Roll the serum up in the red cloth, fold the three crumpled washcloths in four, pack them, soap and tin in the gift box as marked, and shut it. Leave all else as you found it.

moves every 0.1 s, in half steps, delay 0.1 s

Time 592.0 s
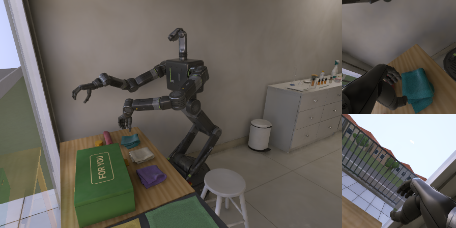C520 R345596585458587474426450454050t515514625i521579625m504579625r487579622l472582610e418592675 L424646575500600500554500416046t515483624i521423625m504422626r487422621l472420609e510586542

L506510492500464500500
L506512494500462500500e521494485
L504512494500464500500e518492487
L502510492500464500500e516494489
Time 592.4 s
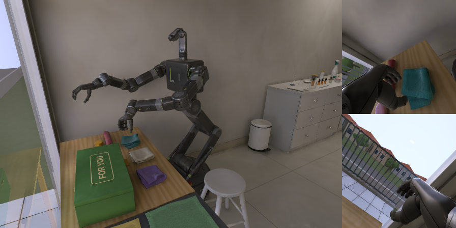C520 R345596585458587474426450454050t515514625i521579625m504579625r487579622l472582610e418592675 L424649573500600500574500433046t515483624i521423625m504422626r487422621l472420609e515585538

L504512492500464500500e514496489
L504512492500464500500
L504510492500464500500
L504510494500462500500
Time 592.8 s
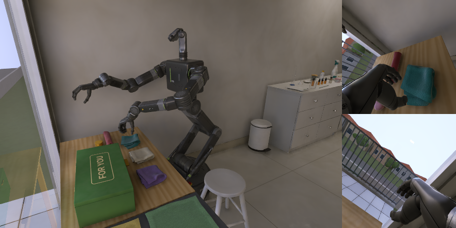C520 R345596585458587474426450454050t515514625i521579625m504579625r487579622l472582610e418592675 L425651571500600500589500455046t515483624i521423625m504422626r487422621l472420609e518585536

L506512494500464500500
L504512494500464500500
L504510492500464500500
L504510494500464500500
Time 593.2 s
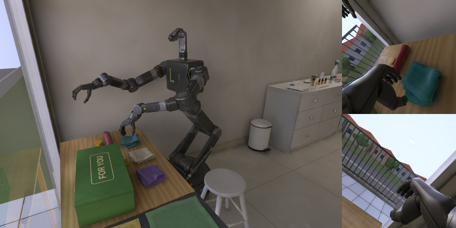C520 R345596585458587474426450454050t515514625i521579625m504579625r487579622l472582610e418592675 L425654570500600500598500480046t515483624i521423625m504422626r487422621l472420609e520587536

L504510492500462500500
L504510494500462502500
L504510494500464502500
L504512494500464500500
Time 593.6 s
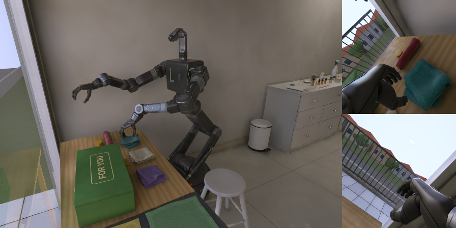C520 R345596585458587474426450454050t515514625i521579625m504579625r487579622l472582610e418592675 L426657568500600500600500507046t515483624i521423625m504422626r487422621l472420609e521592538

L502510492500464500500e492516512
L504512492498464500500
L504512494498464500500
L504512494500464500500
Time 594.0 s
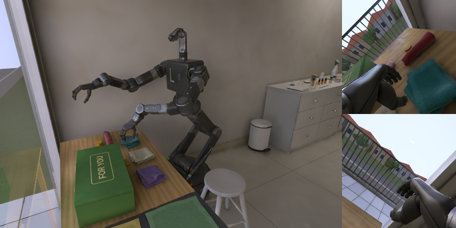C520 R345596585458587474426450454050t515514625i521579625m504579625r487579622l472582610e418592675 L426660566500600500594500533046t515483624i521423625m504422626r487422621l472420609e520596541

L502510492500464500500
L504510494500466500500
L504506496500478500500
hold
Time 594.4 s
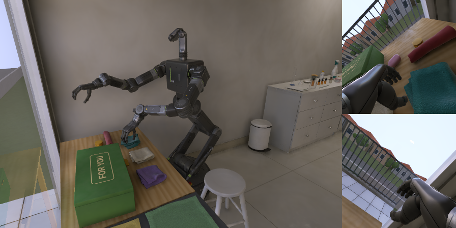C520 R345596585458587474426450454050t515514625i521579625m504579625r487579622l472582610e418592675 L427662564500600500583500556046t515483624i521423625m504422626r487422621l472420609e518600544

hold
hold
L502510500500506500500
L502522500500510500500
L504528500500512500500
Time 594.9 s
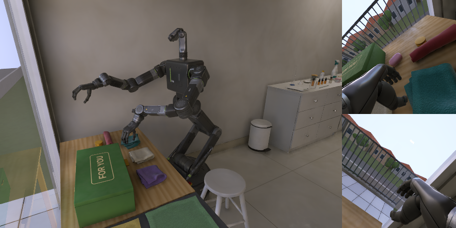C520 R345596585458587474426450454050t515514625i521579625m504579625r487579622l472582610e418592675 L427664564500600500584500555046t515483624i521423625m504422626r487422621l472420609e519601544

L504526500500510500500e502502500
L504522500500506500500
L502518500
L502518502
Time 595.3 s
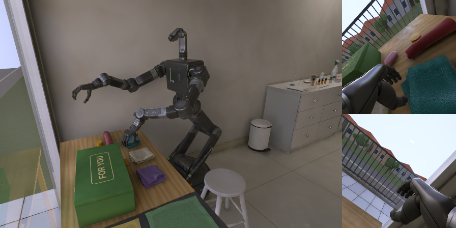C520 R345596585458587474426450454050t515514625i521579625m504579625r487579622l472582610e418592675 L427670564500600500587500550046t515483624i521423625m504422626r487422621l472420609e519602545

L502518502
L502516502
L500514500
L500508500
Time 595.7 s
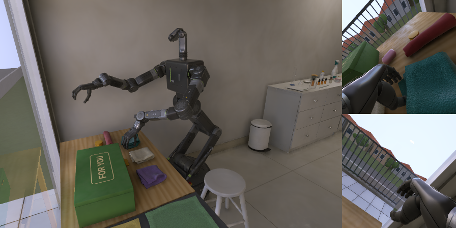C520 R345596585458587474426450454050t515514625i521579625m504579625r487579622l472582610e418592675 L427674564500600500587500550046t515484624i521423625m504422626r487422621l472420609e519604546

hold
R502498500
Lt500497500i500502500m500503500r500502500l500502500
Lt501494499i500503499m500502499r500506500l500506500
Lt501487498i499506499m500504499r500506500l500506500
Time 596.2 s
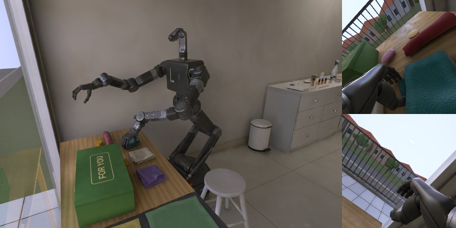C520 R345596585458587474426450454050t515514625i521579625m504579625r487579622l472582610e418592675 L427674564500600500587500550045t515484624i521424625m504424626r487423621l472421609e519604546

Lt501482497i499508499m500504499r500505500l500505500
Lt501483497i500508499m500504499r500503500
Lt501484496i500509498m500506499r500504500l500503500
Lt501492498i500506499r500505500l500505500
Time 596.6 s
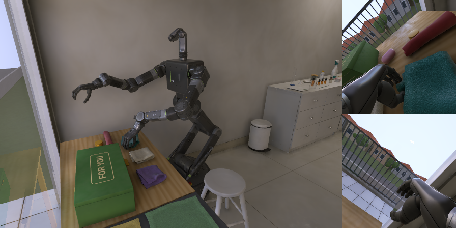C520 R345596585458587474426450454050t515514625i521579625m504579625r487579622l472582610e418592675 L427675564500600500587500550022t516467622i521433624m504428624r487429621l472427609e519604546

Lt500498500i500503500m500504500r500505500l500505500
Lt500503502r500504500l500505500
Lt500502502m500502501r500503500
Lt500499500i500502500m500503500r500503500l500503500
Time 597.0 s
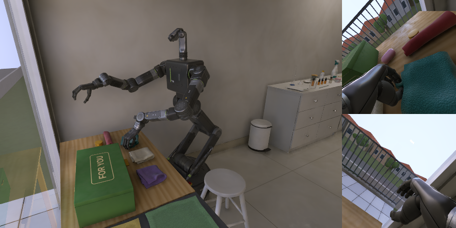C520 R345596585458587474426450454050t515514625i521579625m504579625r487579622l472582610e418592675 L427675564500600500587500550014t516464621i521436624m504433624r487435621l472433610e519604546

Lt500496499i500504500m500504500r500503500l500503500
Lt501492498i500507499m500505499
L502500500t501489496i500508498m500505499r500502500l500502500
Lt501484494i499510497m500506498r500502500l501502500
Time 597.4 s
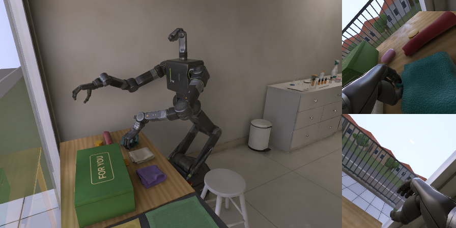C520 R345596585458587474426450454050t515514625i521579625m504579625r487579622l472582610e418592675 L427675564500600500587500550006t517460621i521440624m504438624r487438621l472436610e519604546

Lt501484493i499511496m500505498r500503500l501503500
Lt501483493i499512496m500505499
Lt502483493i500513496r500502500l500502500
Lt502483492m500504499r500502500l500502500
Lt502482492i500515495m500504499r500503500l500503500
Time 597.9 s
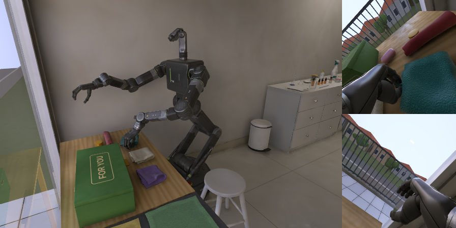C520 R345596585458587474426450454050t515514625i521579625m504579625r487579622l472582610e418592675 L427675564500600500587500550001t517457621i521440624m504443623r487442621l473440610e519604546

Li499516495m500504499
Lt501481491r500502500
Lm501504499r500502500l500502500
Lt502480491i499517494r500502500
Ll500502500
Lt502479490m500504498
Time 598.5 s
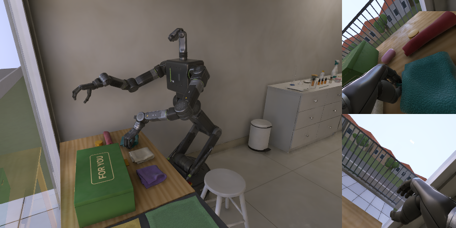C520 R345596585458587474426450454050t515514625i521579625m504579625r487579622l472582610e418592675 L427675564500600500587500550000t517457621i521440625m504445623r487446621l473444610e519604546

Li499518494r500501500l500501500
Lm500505498
Li499518493r500501500l500501500
Lt502478489i499518493r500501500
L502498500t502477489i499519493m501505498r500501500l500501500
L504488498
L504476496r500501500
L504470494r500501500l500501500
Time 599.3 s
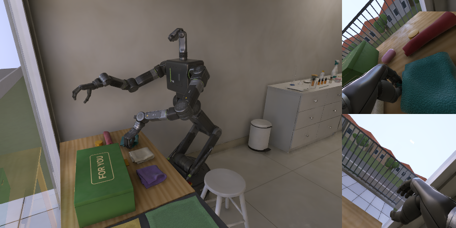C520 R345596585458587474426450454050t515514625i521579625m504579625r487579622l472582610e418592675 L427673564500600500587500550000t517457622i521441626m505446624r487448621l472446610e520603545

L504468494t502476488m500506498
L504466496r500501500
L504468494i499520492
L506470494l500501500e502480488
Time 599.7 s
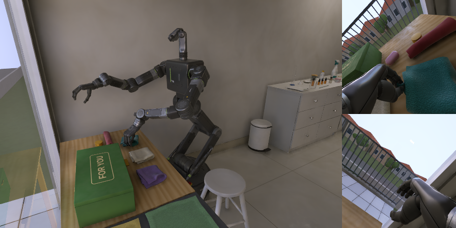C520 R345596585458587474426450454050t515514625i521579625m504579625r487579622l472582610e418592675 L428667562500600500587500550000t517457622i521441626m504446624r487449621l472446610e521600543

L504470494
L502480498
hold
hold
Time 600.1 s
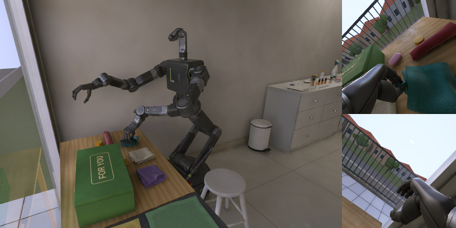C520 R345596585458587474426450454050t515514625i521579625m504579625r487579622l472582610e418592675 L428663561500600500587500550000t517457622i521441626m504447624r487449621l472447610e521598541

hold
hold
hold
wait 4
L500478504500504500500
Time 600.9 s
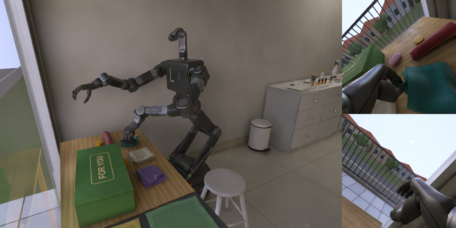C520 R345596585458587474426450454050t515514625i521579625m504579625r487579622l472582610e418592675 L428663561500600500587500550000t517457622i521441626m504447624r487449621l472447610e521598541

L500458506500506500500
L500450506500506500500
L500454508500506500500
L498452508500506500500
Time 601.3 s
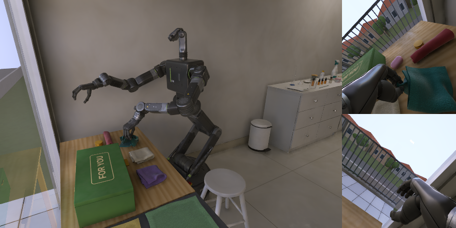C520 R345596584458587474426450454050t515514625i521579625m504579625r487579622l472582610e418592675 L428654562500600500589500546000t517457622i521441626m504447624r487449621l472447610e521594539

L498450510500506500500
L500452508500506500500e496474490
L500452508500506500500e496474490
L500452508500506500500e496476490
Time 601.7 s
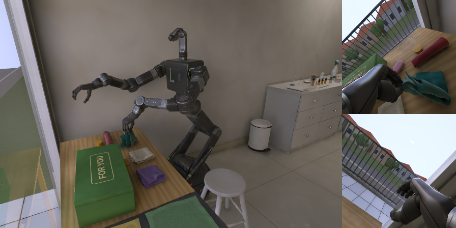C520 R345596585458587474426450454050t515514625i521579625m504579625r487579622l472582610e418592675 L428644564500600500591500542000t517457622i521441626m504447624r487449621l472447610e520589537

L500454508500506500500
L498452508500506500500
L498452508500508500500
L496448506500512502500
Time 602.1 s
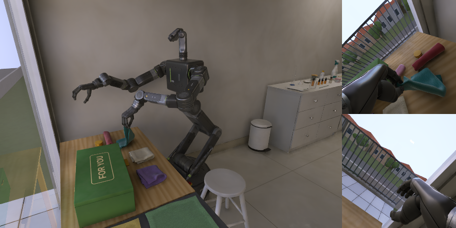C520 R345596584458587474426450454050t515514625i521579625m504579625r487579622l472582610e418592675 L427634566500600500593500538000t517457622i521441626m504447624r487449621l472447610e520585536

L494444504500516502500
L494440502500518502500
L494442502500520502500
L492442502498520504500e500466492
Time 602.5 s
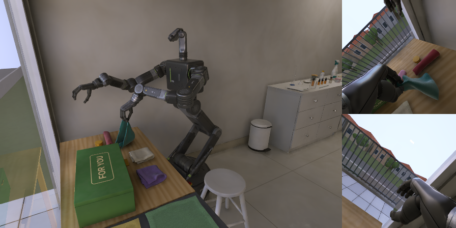C520 R345596584458587474426450454050t515514625i521579625m504579625r487579622l472582610e418592675 L425622566498600500597502525000t518457622i521440626m504447624r487449621l472447610e520579534

L492442502498518504500
L492442502500518502500
L492442502500518502500
L492442502500518502500
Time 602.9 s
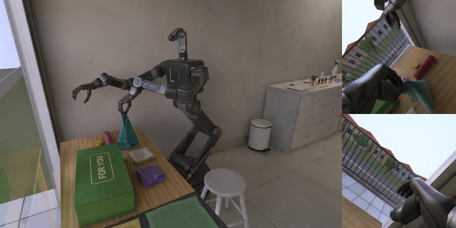C520 R345596585458587474426450454050t515514625i521579625m504579625r487579622l472582610e418592675 L423610566496600499599504512000t518457622i521440626m504447624r487449621l472447610e519573533

L494442502500518504500
L496444496500518504500
L500446490500518504500
L502448488500518504500
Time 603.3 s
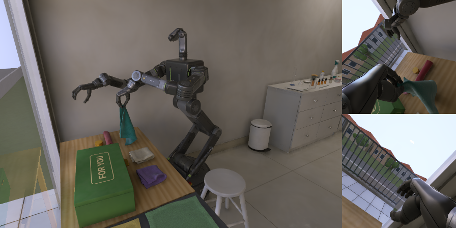C520 R345596585458587474426450454050t515514625i521579625m504579625r487579622l472582610e418592675 L422599565494600500600506498000t518457622i521440626m504448624r487449621l472447610e520568532

L502448488500518504500
L502448488500518504500
L502450488500518504500
L502448488500518504500e500476498
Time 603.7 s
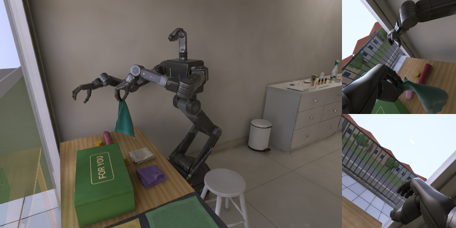C520 R345596584458587474426450454050t515514625i521579625m504579625r487579622l472582610e418592675 L422588563491600501598509485000t518457622i521440626m504448623r487449621l472447610e520565531

L502450490500516502500
L502470494500510502500
L500488500
hold
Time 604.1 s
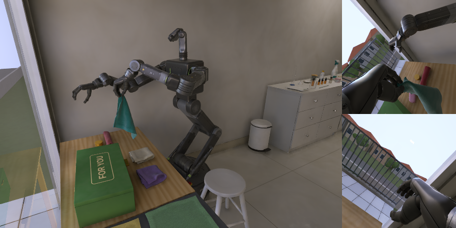C520 R345596584458587474426450454050t515514625i521579625m504579625r487579622l472582610e418592675 L422582561489599502597511477000t519457622i521440626m504448623r487449621l472447610e520562531

hold
hold
hold
hold
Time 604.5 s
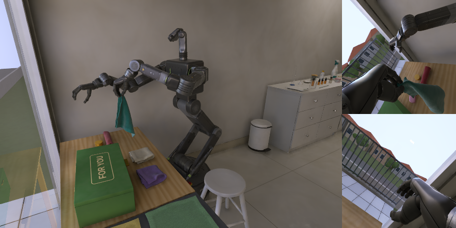C520 R345596584458587474426450454050t515514625i521579625m504579625r487579622l472582610e418592675 L422582561489599502597511477000t519457622i521440626m504448623r487449621l472447610e520562531

L502500504
hold
hold
hold
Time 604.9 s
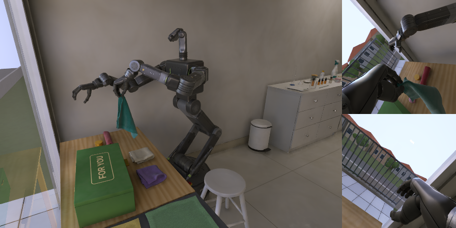C520 R345596584458587474426450454050t515514625i521579625m504579625r487579622l472582610e418592675 L422582561489599502597511477000t519457622i521440626m504448623r487449621l472447610e520562531

hold
hold
hold
hold
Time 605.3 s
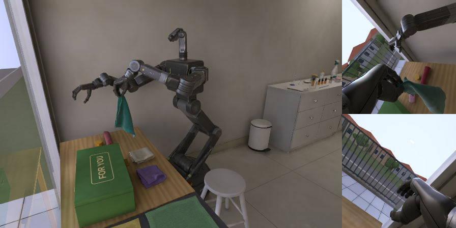C520 R345596584458587474426450454050t515514625i521579625m504579625r487579622l472582610e418592675 L422582561489599502597511477000t519457622i521440626m504448623r487449621l472447610e520562531

hold
hold
hold
hold
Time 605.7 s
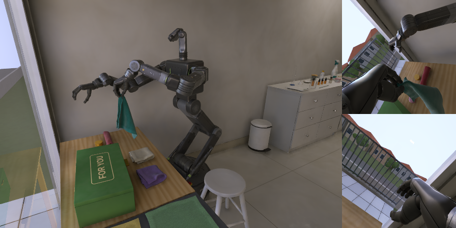C520 R345596584458587474426450454050t515514625i521579625m504579625r487579622l472582610e418592675 L422582561489599502597511477000t519457622i521440626m504448623r487449621l472447610e520562531

hold
hold
hold
hold
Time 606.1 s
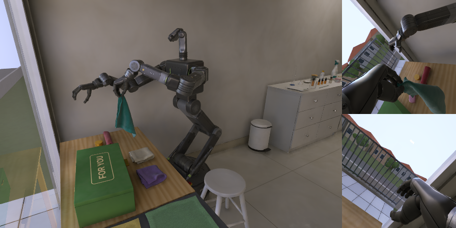C520 R345596584458587474426450454050t515514625i521579625m504579625r487579622l472582610e418592675 L422582561489599502597511477000t519457622i521440626m504448623r487449621l472447610e520562531

hold
hold
hold
hold
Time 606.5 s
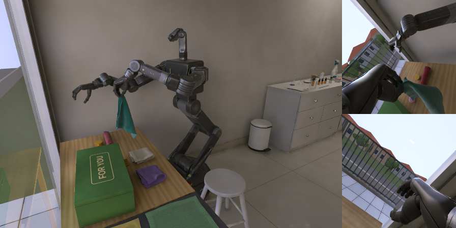C520 R345596584458587474426450454050t515514625i521579625m504579625r487579622l472582610e418592675 L422582561489599502597511477000t519457622i521440626m504448623r487449621l472447610e520562531

hold
hold
hold
hold
